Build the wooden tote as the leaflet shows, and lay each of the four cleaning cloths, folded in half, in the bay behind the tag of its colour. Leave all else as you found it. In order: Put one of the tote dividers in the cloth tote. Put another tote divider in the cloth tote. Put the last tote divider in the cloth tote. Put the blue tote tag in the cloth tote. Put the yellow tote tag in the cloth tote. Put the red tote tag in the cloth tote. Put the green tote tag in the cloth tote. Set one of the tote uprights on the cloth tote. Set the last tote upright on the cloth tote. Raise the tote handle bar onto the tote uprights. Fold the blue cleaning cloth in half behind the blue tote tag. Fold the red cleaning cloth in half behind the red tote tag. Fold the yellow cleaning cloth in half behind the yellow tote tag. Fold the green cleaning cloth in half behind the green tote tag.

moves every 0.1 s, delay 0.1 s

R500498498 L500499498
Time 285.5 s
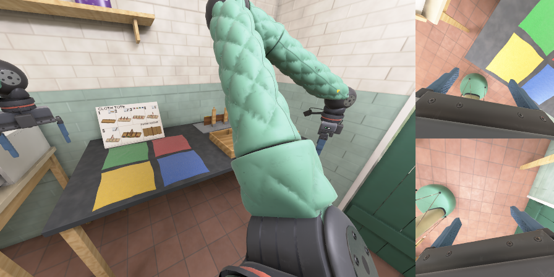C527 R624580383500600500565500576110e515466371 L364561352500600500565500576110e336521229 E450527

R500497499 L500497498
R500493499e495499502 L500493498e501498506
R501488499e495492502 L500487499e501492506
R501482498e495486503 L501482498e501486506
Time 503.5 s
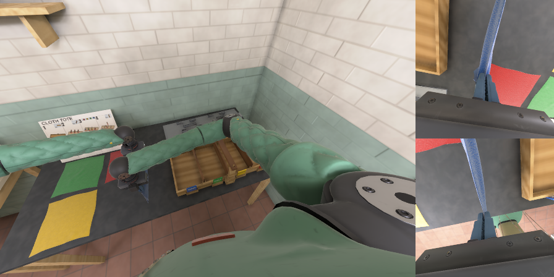C548 R419676322500600500595500532003e534613372 L403676367500600500405500468002e327573278 E480548

R529505521 L529505522
R529505520 L530505520e524509532
R529506517 L529505517
R529506514e528495504 L529505514
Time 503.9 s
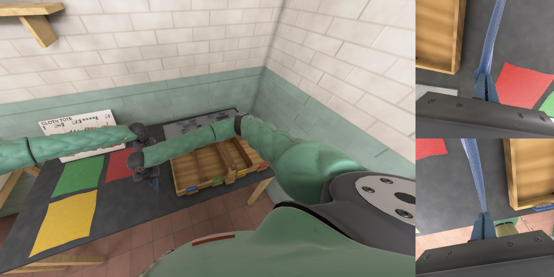C548 R430679331500600500595500532003e548613374 L415679376500600500405500468002e335577290 E480548

R527506510 L527506511
R525505508 L525506509
R524506507 L522505507
R521505506 L521504506
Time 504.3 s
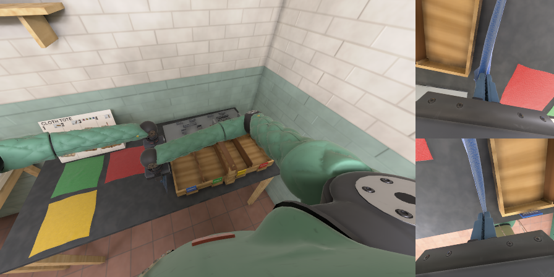C548 R441682336500600500595500531003e559611374 L426682381500600500405500469002e341580298 E480548

R518505505 L519504505
R517505504 L517505505
R516505504 L516505504
R515506504 L515505504
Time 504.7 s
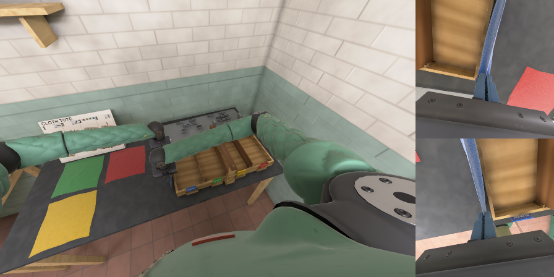C548 R448684338500600500595500531003e567612374 L433685383500600500405500469002e347583303 E480548

R515506503e512498500 L514506504
R514507503 L514507504e516508513
R514507504 L513507504e516507513
R514508503 L513507504
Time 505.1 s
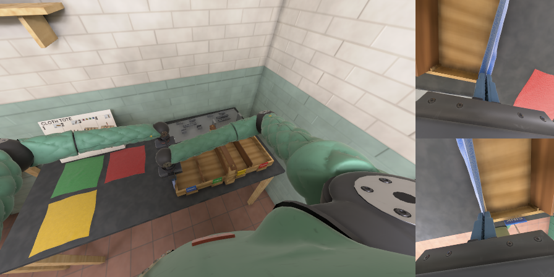C548 R454687340500600500595500531003e573611374 L439688385500600500405500468002e351585307 E480548

R513509502 L514508503
R513509503 L513508503
R513509504 L513508504
R513508503 L513509503
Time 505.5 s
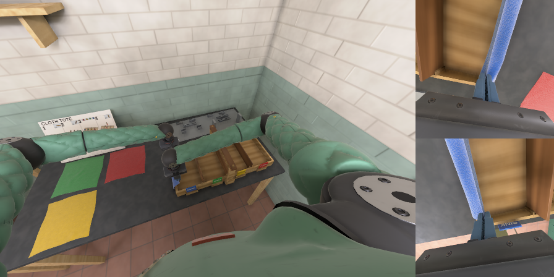C548 R459691342500600500595500531003e578612372 L444691387500600500405500468002e355587310 E480548

R513509503 L512509503
R513509503 L512509503
R512509503 L512509503
R512509503 L512509503
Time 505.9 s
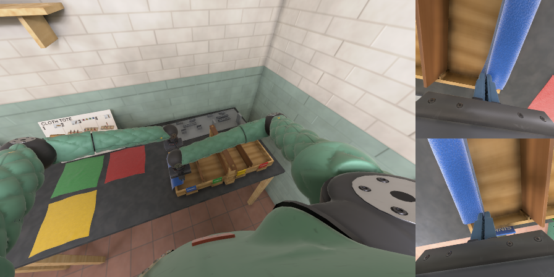C548 R465696344500600500595500532003e585612370 L450696389500600500405500469002e361591313 E480548

R512510503 L512509503
R512510502e507499499 L512510503
R511510502 L511510503
R511510503 L511510503
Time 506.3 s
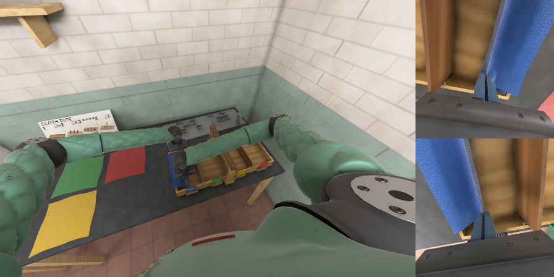C548 R469700345500600500595500531003e588613369 L454700390500600500405500468002e365594315 E480548

R511510502 L511510503
R511510502 L510510503
R511510502 L511510502
R511509503 L511508503
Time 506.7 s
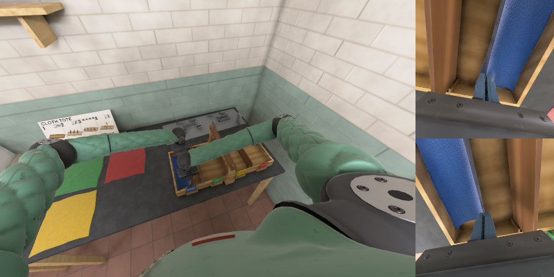C548 R474704347500600500595500531003e592613368 L458705392500600500405500468002e370597317 E480548

R511508503 L511508503
R511506502 L511505503
R510505501 L509504502
R507503501 L507502502
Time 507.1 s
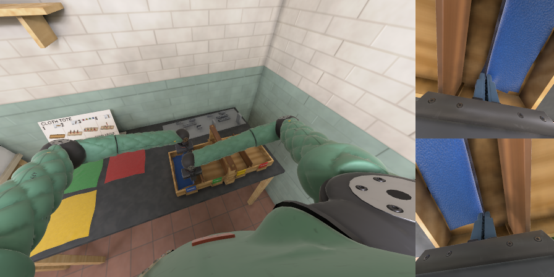C548 R478708348500600500595500531003e596613366 L463708393500600500405500469002e374600319 E480548

R505502501 L505502501e512503506
hold
R501499499 L500499499
hold
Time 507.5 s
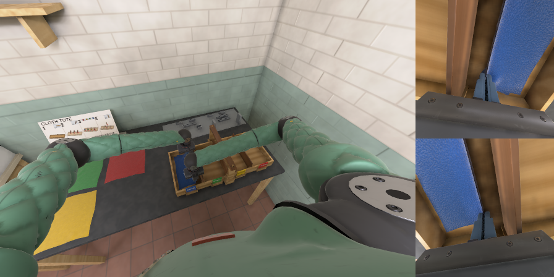C548 R480710349500600500595500531003e598613366 L465710394500600500405500469002e377601321 E480548

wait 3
R499499498
R498499497
hold
hold
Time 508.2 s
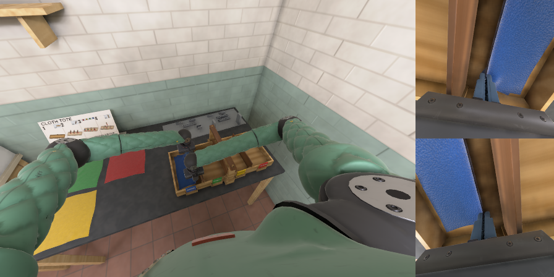C548 R480710349500600500595500531003e598613366 L465710394500600500405500469002e377601321 E480548

hold
R500499499501500500519 L500499499500500500520
hold
hold
hold
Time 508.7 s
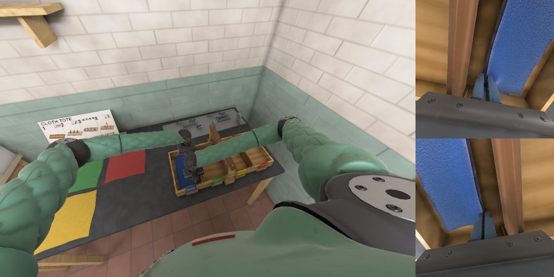C548 R480710349500600500595500531004e598613366 L466710394500600500405500469017e377601321 E480548

hold
L499498499
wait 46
R500496498 L500496498
R500492498e497494504 L499492498
